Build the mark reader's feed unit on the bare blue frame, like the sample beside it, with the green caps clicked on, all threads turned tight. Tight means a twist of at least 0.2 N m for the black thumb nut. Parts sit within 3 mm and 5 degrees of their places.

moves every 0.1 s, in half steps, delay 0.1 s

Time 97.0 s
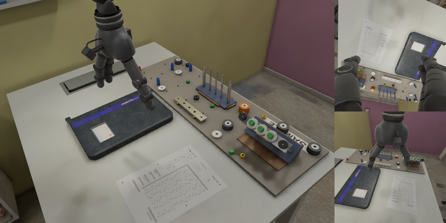C540 R459597387500600500424500565152t500408677i515590678m485590678e468489279

R497498501
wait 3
R497496498
hold
hold
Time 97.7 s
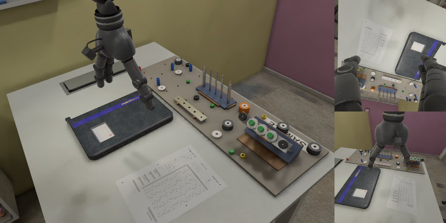C540 R459597386500600500424500565152t500408677i515590678m485590678e469489279

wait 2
R494498501t500501500i500499500m500499500
R482498505t500509500i500491500m500491500
R467498510t500512500i500488500m500488500
R447498516t500511500i500489500m500489500
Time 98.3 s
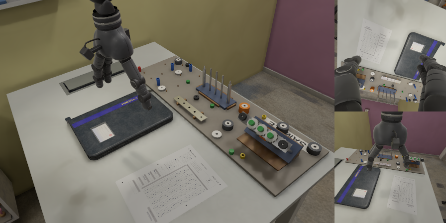C540 R456597388500600500424500565144t500416677i515582679m485582679e468489281

R428498523500502500500t500509499i500490499m500490499e492490531
R412498529t500507499i500489499m500489499e488486542
R400500534500502500500t500506500i500489500m500489500e488486549
R397502534t500506500i500488500m500488500e487488554
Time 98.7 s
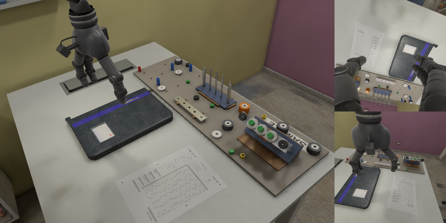C540 R438597394501600500425501566121t500426676i515569678m485569678e465485291

R401500532t500507500i500488500m500488500e487490554
R420500525t500508500i500488500m500488500e490494541
R442498517502502501500t500508500i500488500m500488500e493498529
R471498508t500509500i500488500m500488500e501504513
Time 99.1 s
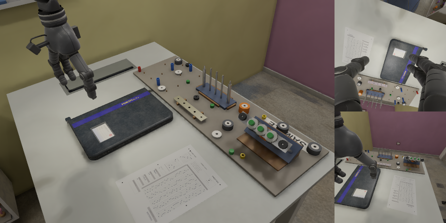C540 R421598399501600500426501567099t500434677i515555678m485555678e461482302

R489498502t500509500i500488495m500488495e506506502
Rt500509500i500488490m500488490e507506497
Rt500509500i500487483m500487483
Rt500509500i500489486m500489486
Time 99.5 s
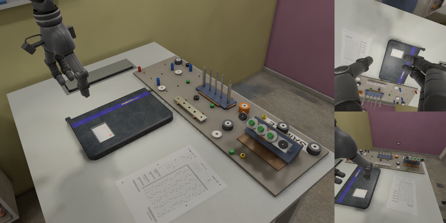C540 R420598400501600500426500567072t500445677i515539669m485539669e461482302

Rt500511493i500489491m500489491
R496496500t500512489i500490497m500490497
Rt500512485i500488500m500488500
R496496500t500513487i500495500m500495500
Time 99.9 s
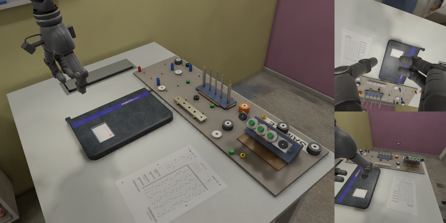C540 R420598400500600500426500567044t500460667i515526660m485526660e461482302

Rt500510492i500495500m500495500
Rt500508497i500497500m500497500
Rt500506499
Rt500505500
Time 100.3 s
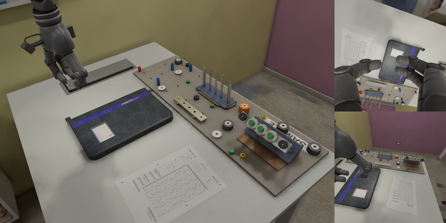C540 R420597400500600500426500567028t500471659i515521660m485521660e461482302

Rt500507500
hold
Rt500500499i500499500m500499500e508498503
Rt500501499i500497499m500497499e510494506
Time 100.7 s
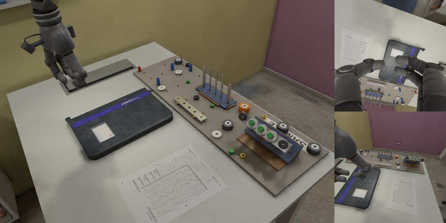C540 R420597400500600500426500567021t500477659i515520660m485520660e461482302

R496500500t500499500i500499500m500499500e510492506
Rt500503499i500498499m500498499e510494506
R497498501500500500500t500502500i500501500m500501500e512492508
Re512490508
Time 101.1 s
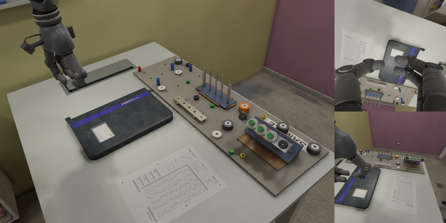C540 R420598400500600500426500567019t500477658i515519660m485519660e463479304

Rt500501501e513488509
Re514486511
Re514484511
Re516486512
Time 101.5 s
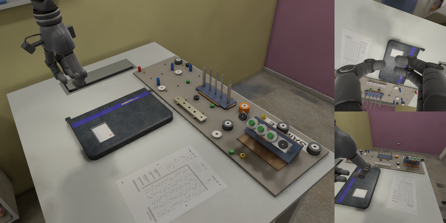C540 R420598400500600500426500567019t500478659i515520660m485520660e465475307

R498500499e516486512
Re516484512
Re515484514
Re515484514
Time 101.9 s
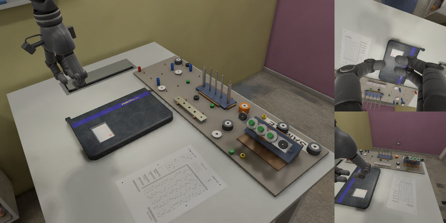C540 R420598400500600500426500567019t500478659i515520660m485520660e467470311

Re515486514
R496498500e515486514
Re515486514
Re514486516
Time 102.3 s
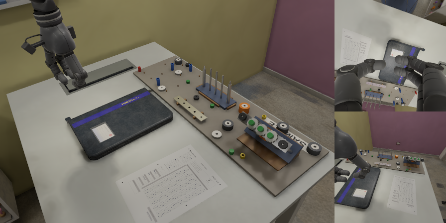C540 R420598400500600500426500567019t500478659i515520660m485520660e470466315

Re514486516
Re514486516
Re514486516
Re512486515
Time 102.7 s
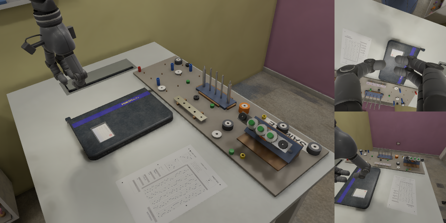C540 R420598400500600500426500567019t500478659i515520660m485520660e472462319

Re512488515
Re513488513
Re512488515
Re512488515
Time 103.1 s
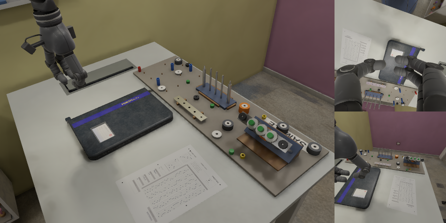C540 R420598400500600500426500567019t500478659i515520660m485520660e474458323

Re510488514
Re508492510
Re508494505
Re507496504
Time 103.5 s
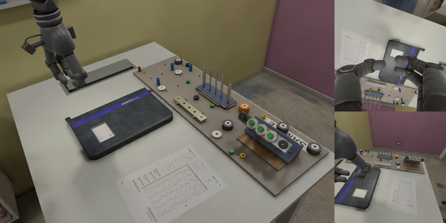C540 R420598400500600500426500567019t500478659i515520660m485520660e475455326

Re507498504
R497496498
Re504500500
hold
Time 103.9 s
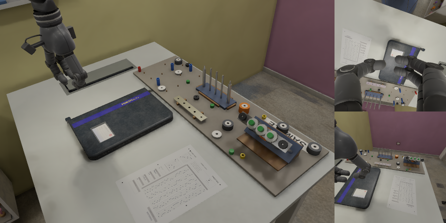C540 R420598400500600500426500567019t500478659i515520660m485520660e476454327

hold
hold
hold
hold
B501500501
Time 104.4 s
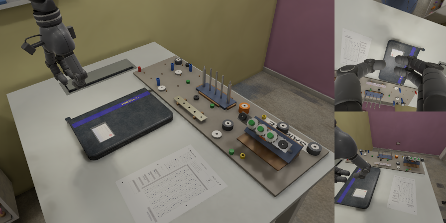C540 R420598400500600500426500567019t500478659i515520660m485520660e476454327

B506502507
B514505517
B522508528
B529510537
